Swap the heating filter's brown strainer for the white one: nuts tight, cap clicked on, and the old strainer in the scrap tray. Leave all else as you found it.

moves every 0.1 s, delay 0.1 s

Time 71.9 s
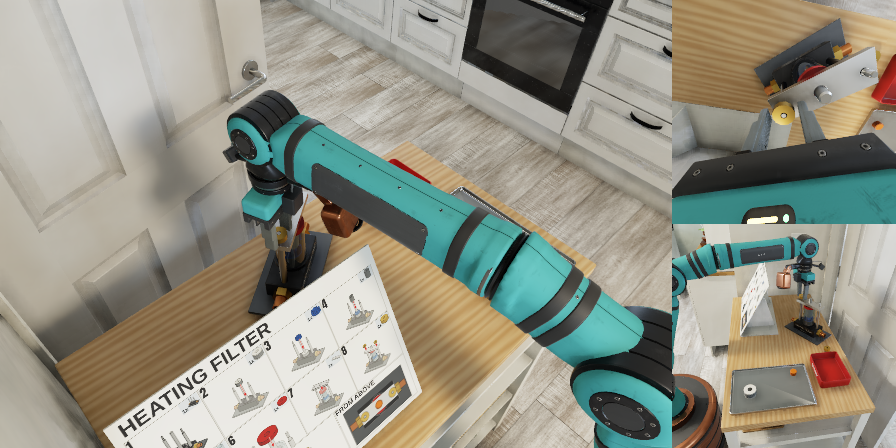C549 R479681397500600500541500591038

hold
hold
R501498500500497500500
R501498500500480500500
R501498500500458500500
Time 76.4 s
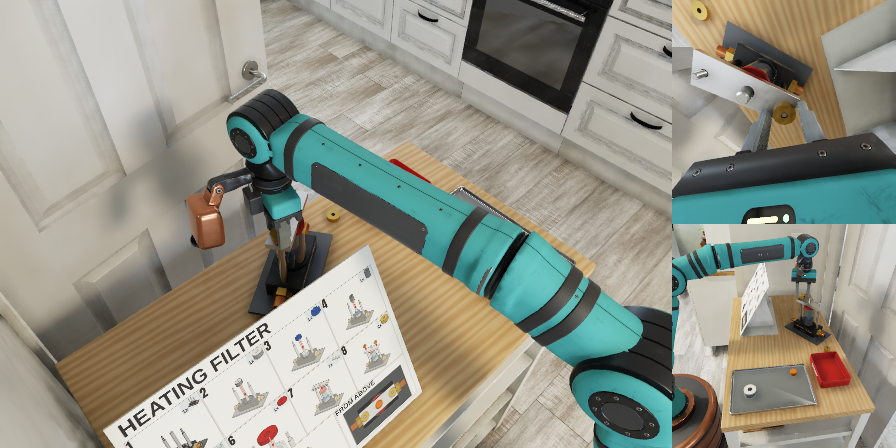C549 R478681397500600500541499409038

R501499500501572500500
R502498499501572501500
R502498499501573500500
R502498499500573500500
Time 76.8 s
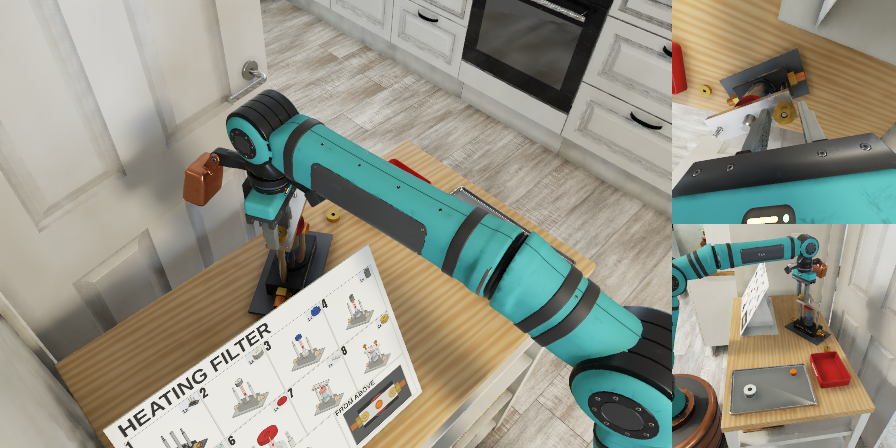C549 R478681397500600500461500408038

R501499500500573500500
R501499500500573500500
R501498499501573500500
R501498499501573500500
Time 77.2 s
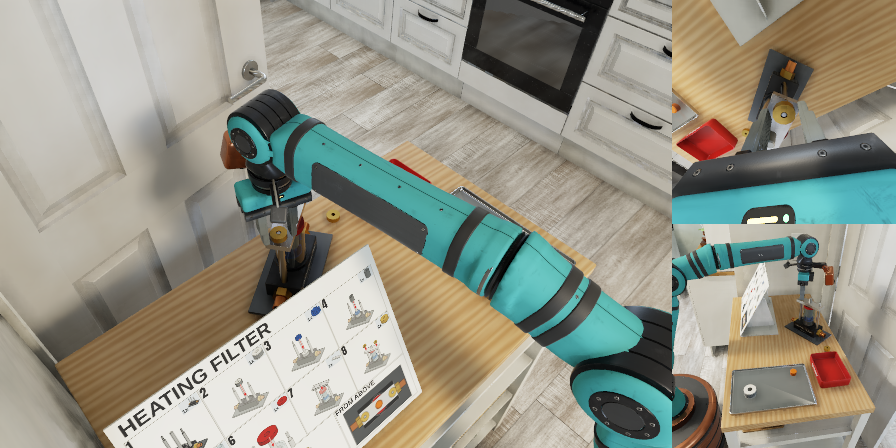C549 R478681397500600500406500465038

R501498499501572500500
R501499500500572500500
R502499500500572500500
R502499500500573500500
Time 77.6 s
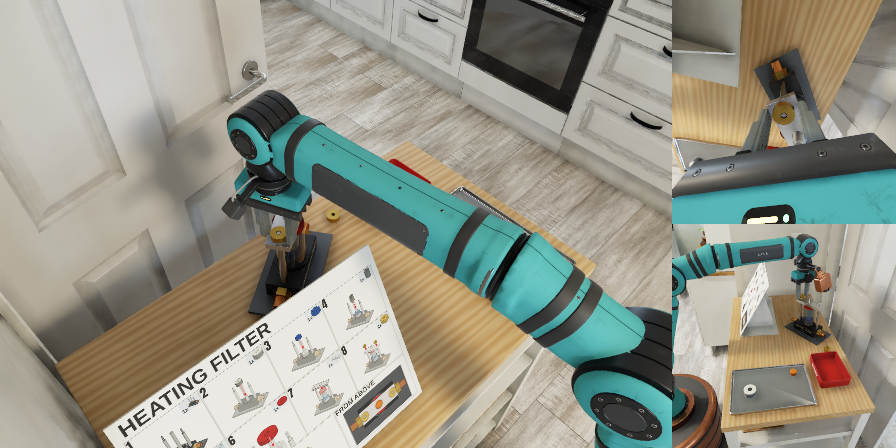C549 R478681397500600500410500544038

R502498499500573499500
R501498499500573500500
R501498499500573500500
R501499500500568500500
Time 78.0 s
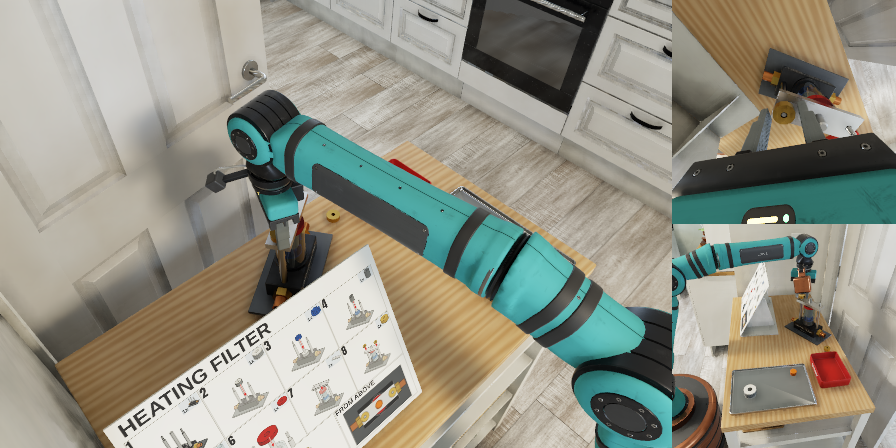C549 R479681397500600500461500592038

R501498500499553500500
R501499500499535500500
R501499500499518500500
hold
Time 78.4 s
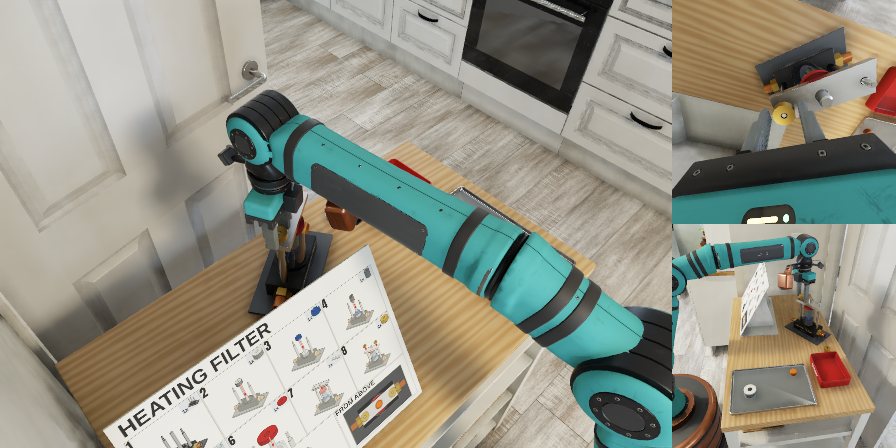C549 R478681397500600500535500594038

R502498499500502500500
hold
hold
R501498499500500500462
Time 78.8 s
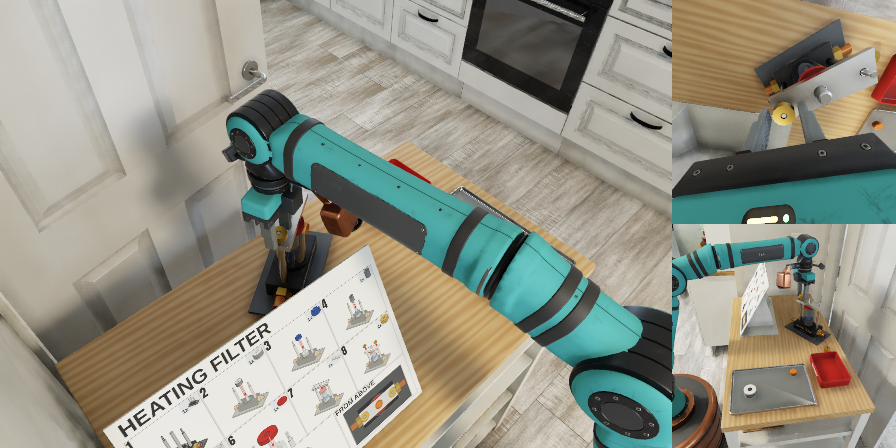C549 R478681397500600500541500591038

R501499500
hold
hold
R501499500500493500500
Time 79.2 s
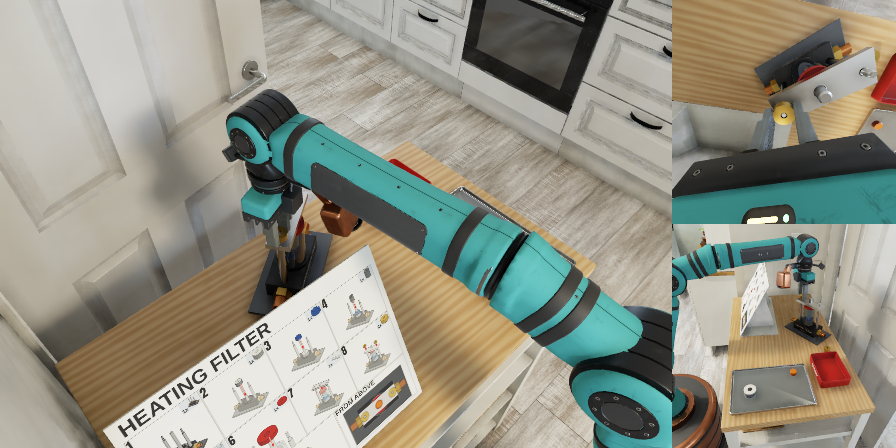C549 R478681397500600500541500591027

R501499500500473500500
R501499500500452500500
R501499500500436501500
R501499500500430501500
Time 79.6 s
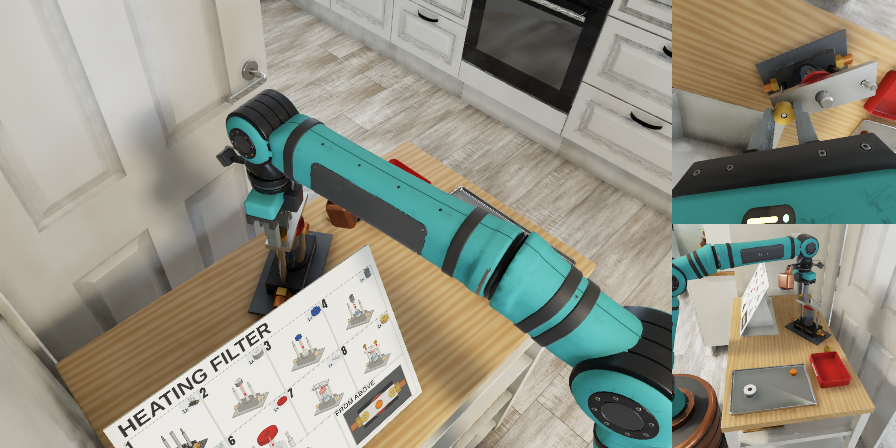C549 R478681397501600500520500598027

R501499500500428500500
R501499500500428500500
R501499500500428500500
R501499500500428500500
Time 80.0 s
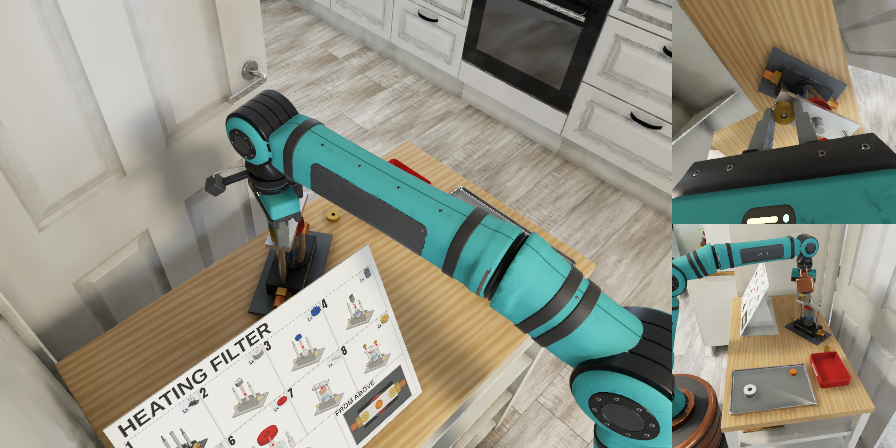C549 R478681397501600500444500583027

R501499500499428500500
R501499500499428500500
R501499500499429500500
R501499500500429500500
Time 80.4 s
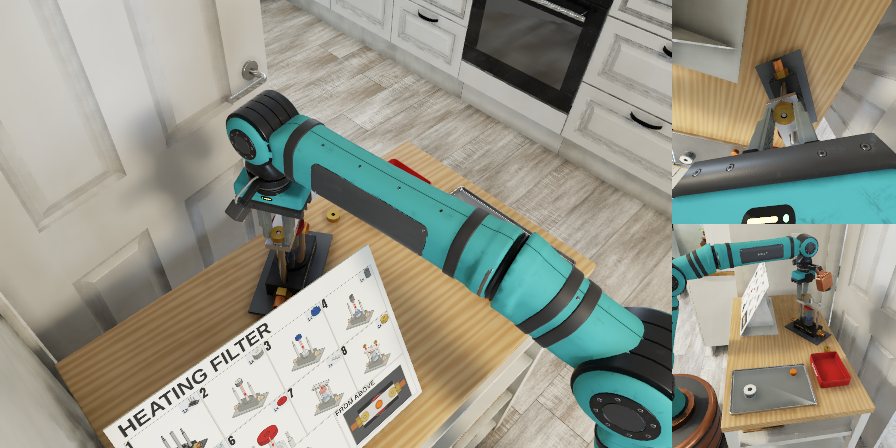C549 R478680397500600500402500517027

R501499500500428501500
R501499500500428500500
R501499500499428500500
R501499500499428500500
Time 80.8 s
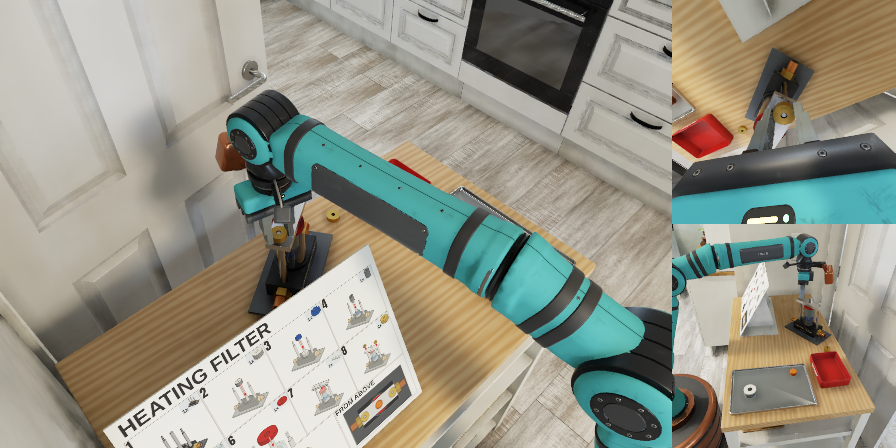C549 R478680397500600501414500450027

R501499500499428500500
R501499500499428500500
R501499500499428500500
R501499500499428500500
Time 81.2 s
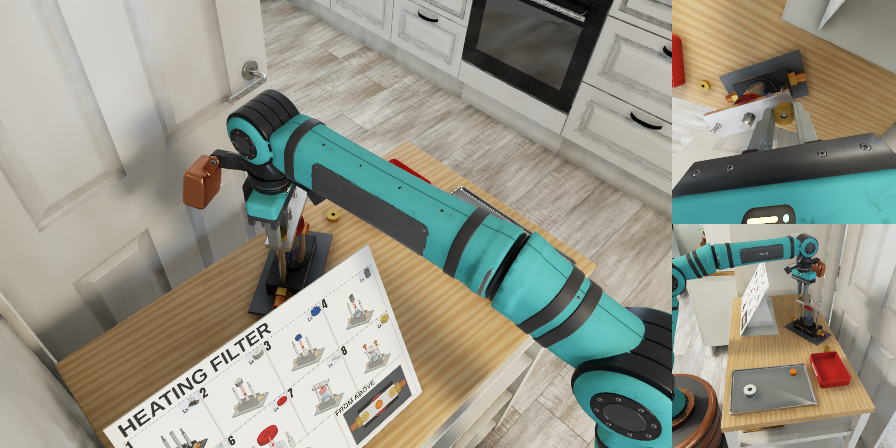C549 R479680397500600500487500401027

R501499500499428500500
R501499500499428500500
R501499500499429500500
R501499499499429500500
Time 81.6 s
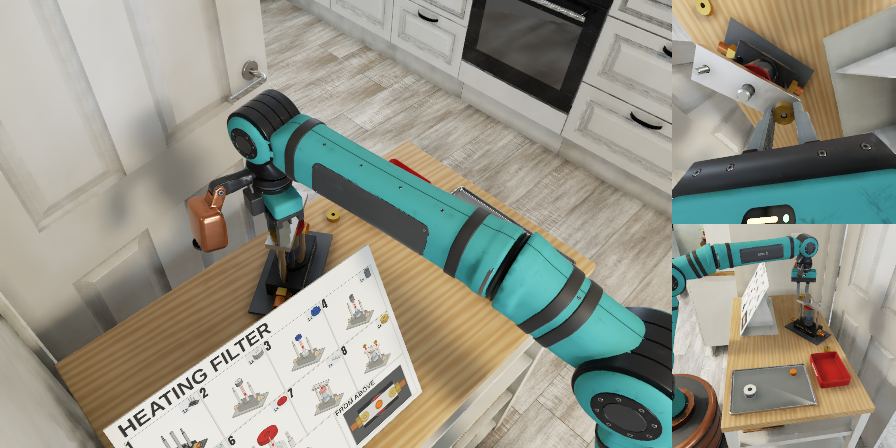C549 R478680397500600500562500422027

R501499499499428500500
R501499499499428500500
R501499499500430500500
R501499500500448500500
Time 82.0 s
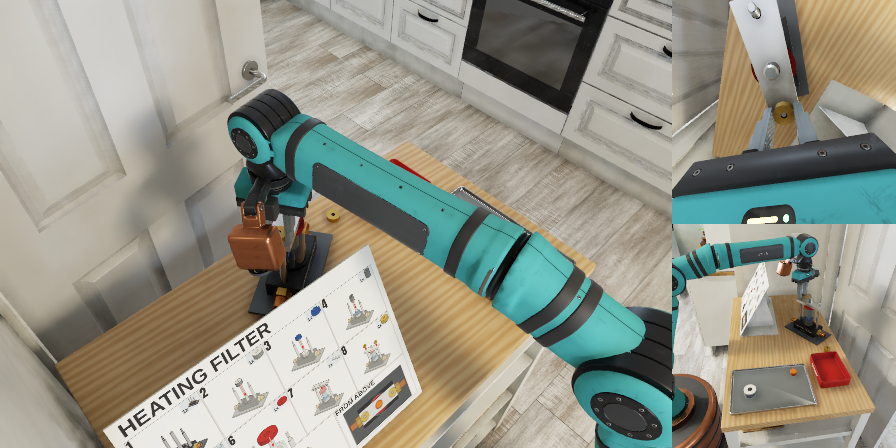C549 R478680397500600500600500490027

R501499500500470499511
hold
hold
R502498499
